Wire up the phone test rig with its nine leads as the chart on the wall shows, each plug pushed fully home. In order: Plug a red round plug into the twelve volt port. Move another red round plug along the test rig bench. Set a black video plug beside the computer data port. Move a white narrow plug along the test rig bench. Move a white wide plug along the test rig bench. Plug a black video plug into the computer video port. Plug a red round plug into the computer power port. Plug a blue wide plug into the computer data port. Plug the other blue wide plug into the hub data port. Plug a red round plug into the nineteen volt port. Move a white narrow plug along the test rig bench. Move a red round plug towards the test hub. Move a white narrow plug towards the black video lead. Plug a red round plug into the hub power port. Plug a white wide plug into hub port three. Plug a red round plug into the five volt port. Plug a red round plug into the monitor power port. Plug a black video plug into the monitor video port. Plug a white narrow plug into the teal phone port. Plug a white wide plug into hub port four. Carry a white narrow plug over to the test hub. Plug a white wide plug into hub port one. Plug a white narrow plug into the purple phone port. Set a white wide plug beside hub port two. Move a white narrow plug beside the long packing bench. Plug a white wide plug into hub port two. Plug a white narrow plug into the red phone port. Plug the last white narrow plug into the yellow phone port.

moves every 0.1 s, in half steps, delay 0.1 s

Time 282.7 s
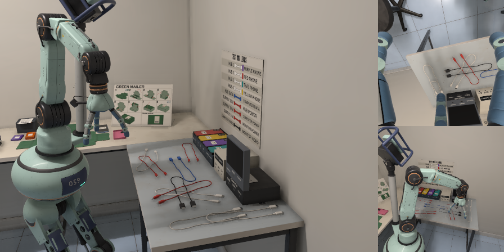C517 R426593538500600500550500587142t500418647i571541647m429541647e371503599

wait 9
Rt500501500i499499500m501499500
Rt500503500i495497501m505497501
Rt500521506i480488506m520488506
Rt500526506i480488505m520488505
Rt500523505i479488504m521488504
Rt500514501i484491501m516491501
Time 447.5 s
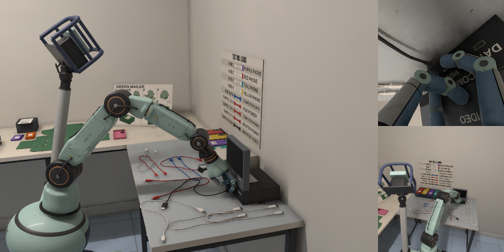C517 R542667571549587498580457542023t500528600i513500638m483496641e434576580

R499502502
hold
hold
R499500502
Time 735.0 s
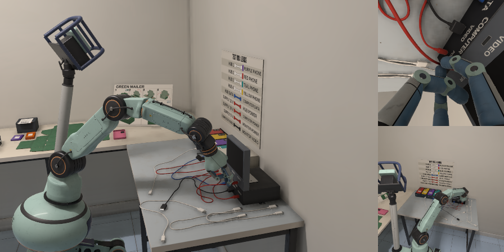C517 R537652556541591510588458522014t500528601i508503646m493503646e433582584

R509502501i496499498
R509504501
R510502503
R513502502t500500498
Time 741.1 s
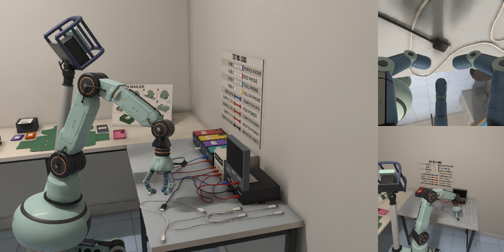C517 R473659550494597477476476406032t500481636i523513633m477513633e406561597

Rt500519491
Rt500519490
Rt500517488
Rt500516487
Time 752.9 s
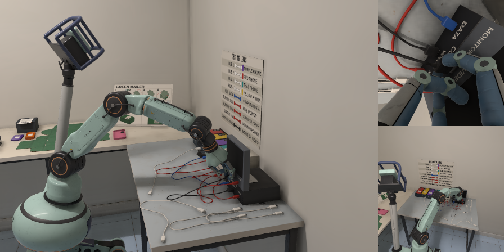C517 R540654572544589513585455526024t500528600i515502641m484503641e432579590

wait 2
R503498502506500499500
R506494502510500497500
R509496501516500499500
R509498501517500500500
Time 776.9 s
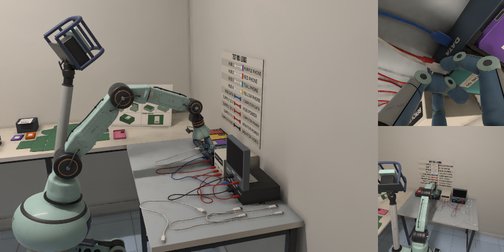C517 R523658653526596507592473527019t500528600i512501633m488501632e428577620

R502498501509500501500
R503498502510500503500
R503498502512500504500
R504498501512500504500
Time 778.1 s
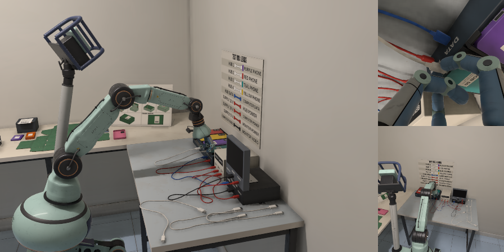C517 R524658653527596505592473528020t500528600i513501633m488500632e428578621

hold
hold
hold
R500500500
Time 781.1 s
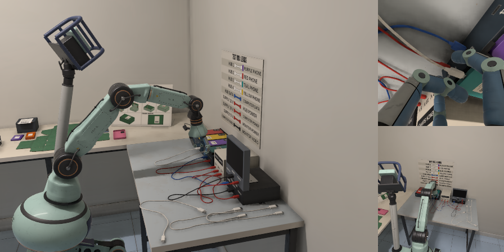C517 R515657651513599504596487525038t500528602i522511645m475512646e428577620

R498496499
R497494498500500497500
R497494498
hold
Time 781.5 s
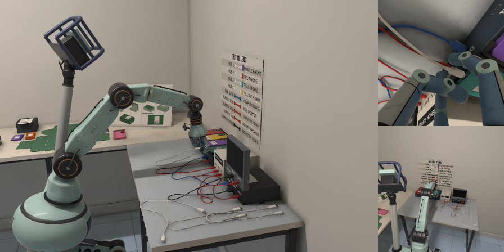C517 R515656651514599504596486525031t500528602i518511646m482511646e427576620

hold
Ri497498500m503498500
Ri491495500m509495500
Ri491495500m509495500
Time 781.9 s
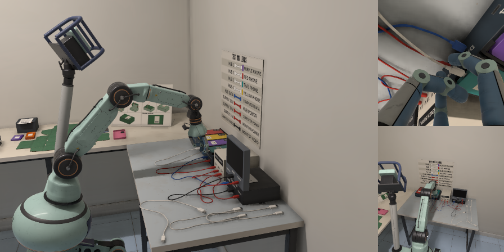C517 R515656651514599503596486525029t500528602i517510646m483510646e426576620

Ri490494498m510494498
Ri492495497m508495497
hold
hold
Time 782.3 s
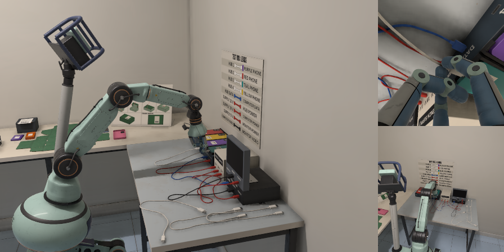C517 R515656651514599503596486525015t500528602i508504646m492504646e427576620

Rt500500499
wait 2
R502500501
R504500501
R509500501t500500501
R509498501
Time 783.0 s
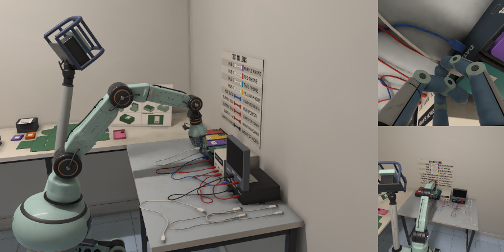C517 R515656651514599503596486525014t500528601i508503646m492503645e427577620

R510498503m504500499
R510498503
R510500503t500500498
R513500502
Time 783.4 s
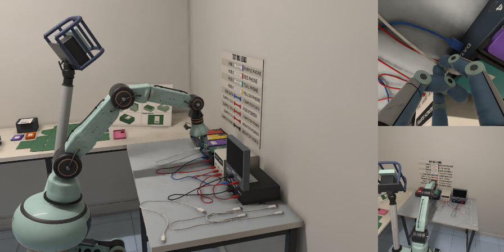C517 R517656652513599503596486525013t500528602i508500645m493499645e429579621

R513498502
R513498502i494505499
R515500503i490509499m504506500
R515500503t500500501i488510499m507511500
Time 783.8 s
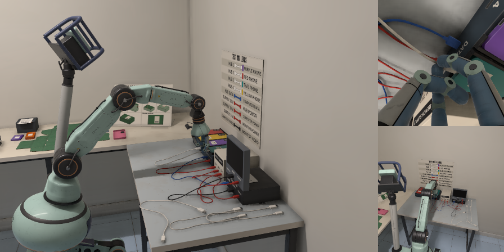C517 R519655652513599503596486525013t500528600i508497644m493497644e430580621

R517500504t500500502m507512500
R517500504i489510498m509511499
R501500498i489510496m510511498
Ri490510495m511510497
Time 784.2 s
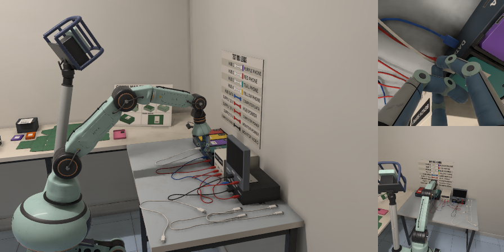C517 R519655652513599503596487525013t500528602i506497645m492497645e430580621

R503500500500500500500t500500498i491511496m512509496
hold
hold
R508500503
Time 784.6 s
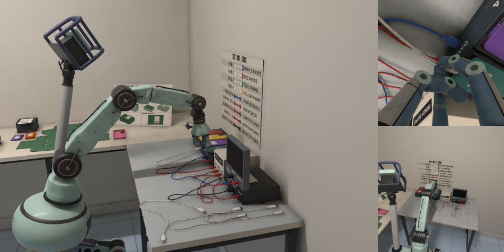C517 R518655652512599503596487525012t500528600i508501644m494501644e430580621

R508500503501502498500i508504500m492504500
Rt500500501
Rt500500502i508505500m492505500
Ri506507499m494507499
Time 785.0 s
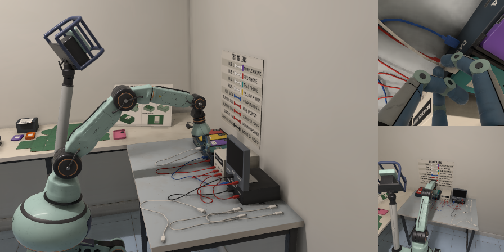C517 R519655652513599503596487524022t500528601i515504644m487503644e431580621

Ri508507500m494509499
Ri505505502m494506502
Rt500500498i502502503m496503503
Ri499501503m499500503
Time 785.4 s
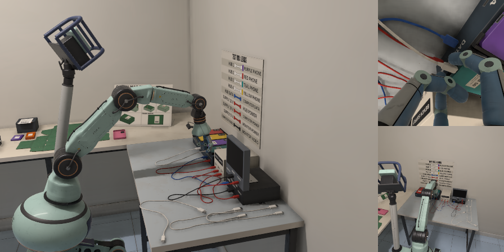C517 R519655652513599503596486524033t500528602i521510645m481511645e431580621

hold
Ri498500501
Rm501500501
Rt500500501i499500500
Rt500500502
R498490499t500480520i504503488m496503488
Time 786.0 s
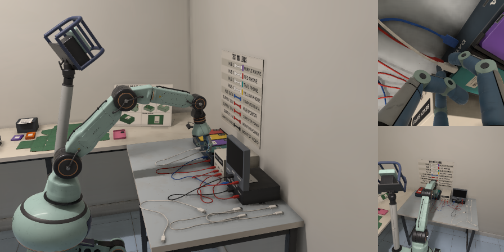C517 R519655652513599503596486524031t500528601i519510647m481511647e431580621

R492468497t500452530
R486454475500504500500t500453525i503502489m497502489
R482458433501514498500t500470513m499501495
R483474397500522497500t500487505
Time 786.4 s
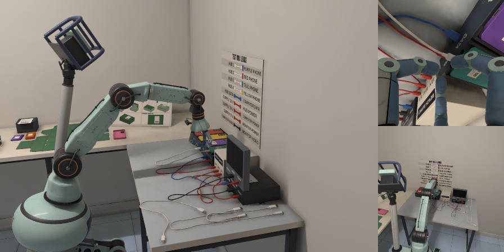C517 R517647645514599503597486520029t500481632i521512634m479512634e426575618

R486496379500528497500i500500499m500500499
R491512375500532497500t500498499
R491516375500534497500
R491516375500534497500t500500499
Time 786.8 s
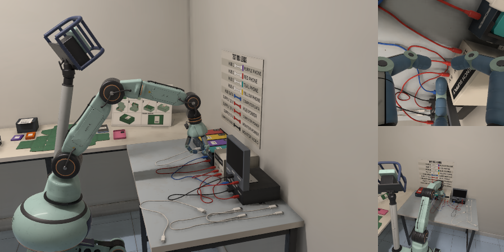C517 R514648619517599500599483497032t500476633i521512633m479512633e420569609

R489516374498536496500
R491516375498538496500
R491516378498538496500
R491516378497538498500
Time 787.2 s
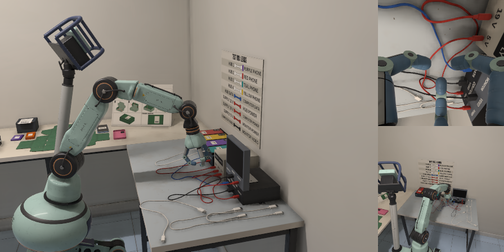C517 R512652592519598495593480470032t500476633i521512633m479512633e417567602

R491516378497536498500
R491518378497536498500
R491518378495534497500
R492516377495532497500
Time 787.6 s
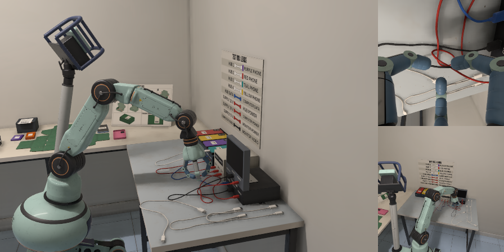C517 R510656565519598489582478447032t500476633i521512633m479512633e419568596

R491516378497528498500
R492514394497522498500
R496510423497516498500
R497506453
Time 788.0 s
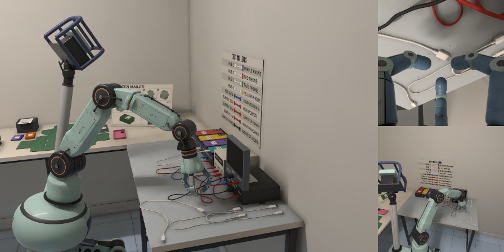C517 R508658542518597484571476434032t500476633i521512633m479512633e423572588

R498502482
R500502497499502502500
hold
R500500500
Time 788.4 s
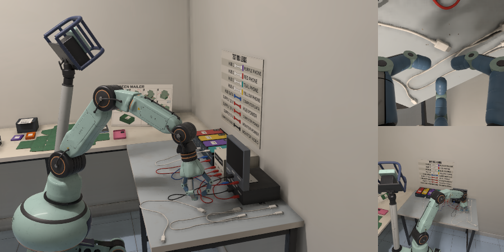C517 R508659540517597483570476433032t500476633i521512633m479512633e423572587

Rt500512503
Rt500511504
Rt500517496
Rt500520489
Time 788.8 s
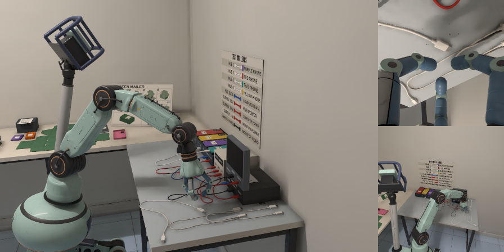C517 R508659540517597483570476433024t500488635i521512633m479512633e423572587

Rt500520488
Rt500518486
Rt500516485
Rt500515483
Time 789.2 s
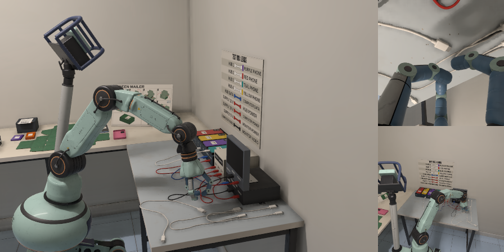C517 R508659540517597483570476433023t500511620i521512633m479512633e423572587

Rt500513485
Rt500510488
hold
Rt500502498
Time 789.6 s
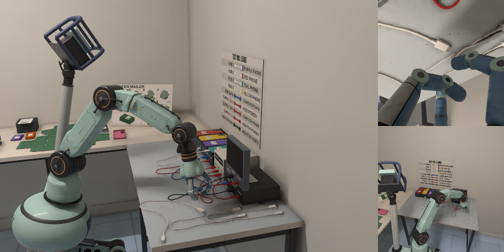C517 R508659540517597483570476433034t500527601i521512633m479512633e423572587

hold
R502504501t500500501
R502514504
R503526507500502500500t500501502
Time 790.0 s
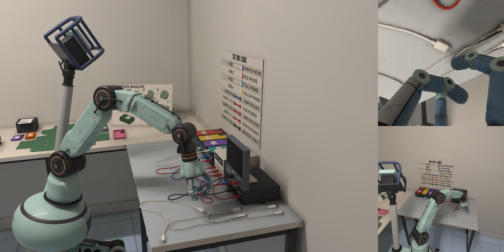C517 R508660540517597483570476433035t500528601i521512633m479512633e424573587

R503538510500504500500
R503546510
R501550508500504500500
R501544506
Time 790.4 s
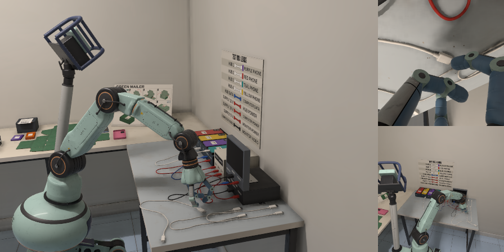C517 R509670542517597483568476431035t500529603i521512633m479512633e426575587

R500532503
R500520500
R500514500
R500508500
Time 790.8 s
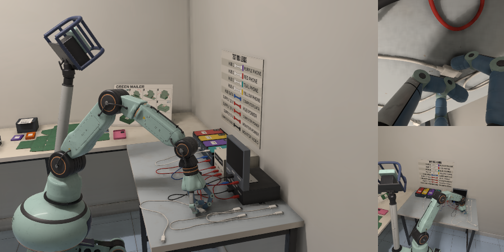C517 R509675542517597483568476431035t500529603i521512632m479512632e428576586

hold
R500506500500500500500
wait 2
R497500500
R497496500
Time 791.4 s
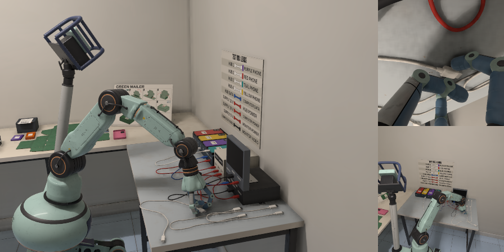C517 R509675542517597482568475431035t500529603i521513632m479513632e428576587

hold
hold
hold
hold
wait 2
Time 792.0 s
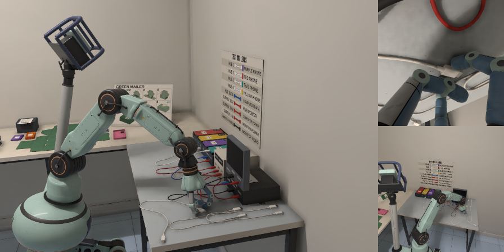C517 R509674542517597483568476431036t500529603i521512633m479512633e428576587

hold
hold
Ri493496502m507496502
Ri492495501m508495501
Ri492495499m508495499
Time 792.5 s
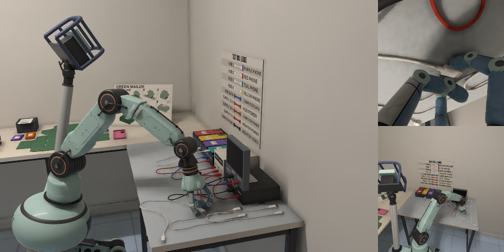C517 R509674542517597482568476431029t500529603i517510634m484510634e428576587

Ri491494498m509494498
Ri491494497m509494497
Ri490495497m510495497
R497504500t500500498
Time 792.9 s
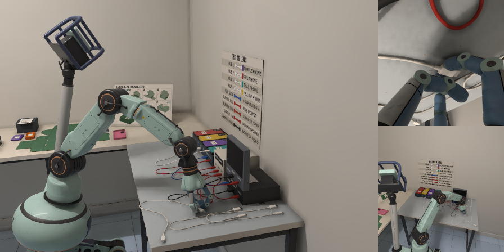C517 R509674542517597482568475431023t500529603i514505635m486505635e427576587

Rt500499498i490498496m510498496
hold
hold
R500484497509498509500
R493458495514494515500
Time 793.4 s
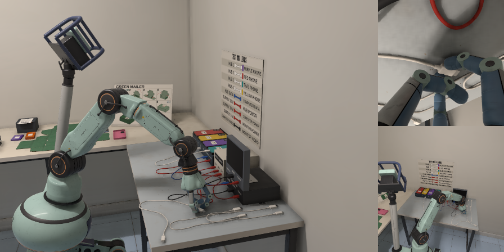C517 R508672542515598485569478431022t500528601i514505636m486505635e428576586

R469438505509482509500
R438432522500470500500
R416436531495458494500
R410446536496452492500
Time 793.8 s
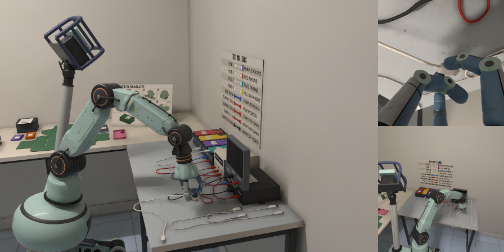C517 R497659546516598489582481446022t500528601i514505636m486505636e416567591

R408456542497448493500
R411464552497448493500
R414472562500450497500
R419478572500450500500
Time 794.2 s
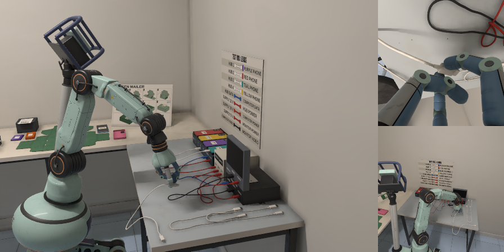C517 R478651557525597495595475481022t500528601i514505636m486505636e395556602

R430488580500454503500
R437496588500460503500
R446502592502462501500
R449506599502460501500
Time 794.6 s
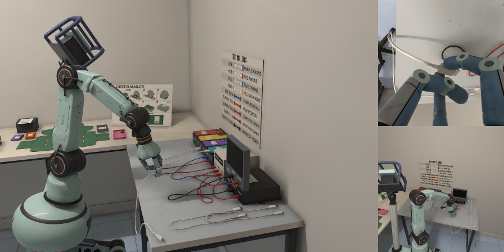C517 R464650576525597502596475512022t500528601i514505636m486505636e378553610

R451508600502460501500
R452510601502460501500
R455510601502462501500
R458510600502462501500
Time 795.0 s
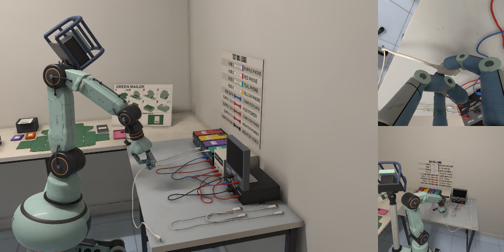C517 R454652598523597509589476539022t500528601i514505636m486505636e364553610

R461508600502462501500
R461506603502462501500
R463506604503470502500
R465508608503478502500
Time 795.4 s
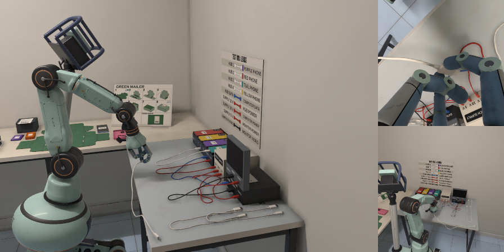C517 R445653619519597514576476561022t500528601i514505636m486505636e357553601

R469506608502482501500
R472504608502486501500
R472504608503488502500
R472506611503486502500
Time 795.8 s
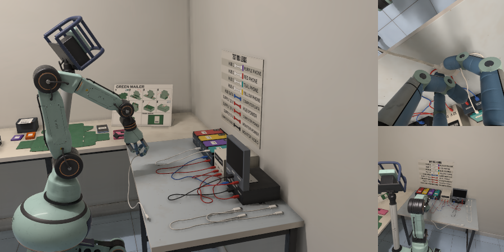C517 R439655642517597516569477569022t500528601i514505636m486505636e364553591

R474506612503486500500
R475504610503488500500
R472504611502486501500
R474506612502486501500
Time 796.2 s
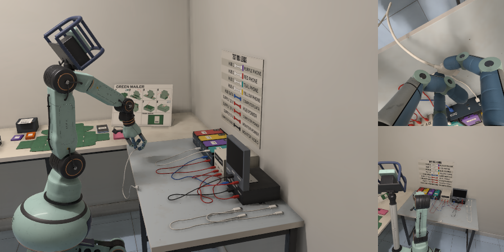C517 R433656666516597517561477576022t500528601i514505636m486505636e378553594

R475506610504488501500
R474506612504488501500
R474504609502488501500
R476506603502488501500
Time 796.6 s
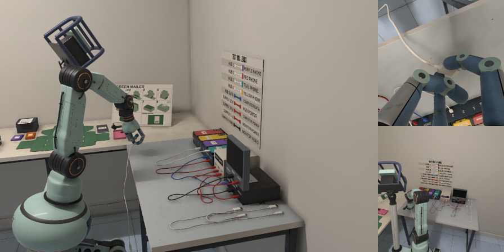C517 R428657689514597519554477581022t500528601i514505636m486505636e389555607

R481504578502490501500
R486502554502492501500
R493502527
R499500509503500500500
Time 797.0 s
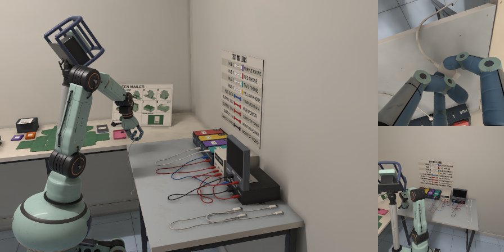C517 R425657701512597520549477584022t500528601i514505636m486505636e392557616

hold
R500500500
hold
hold
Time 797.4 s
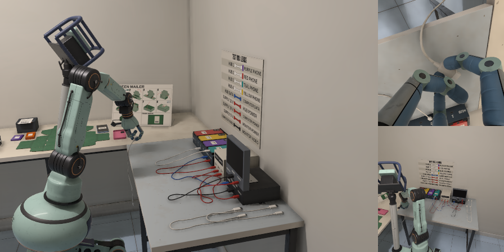C517 R425657701512597521550476583022t500528601i514505636m486505636e392557615

hold
hold
hold
hold
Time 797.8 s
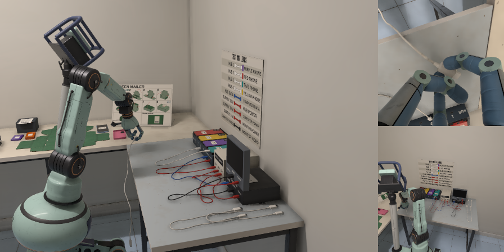C517 R425657701512597521550476583022t500528601i514505636m486505636e392557615

hold
hold
hold
hold
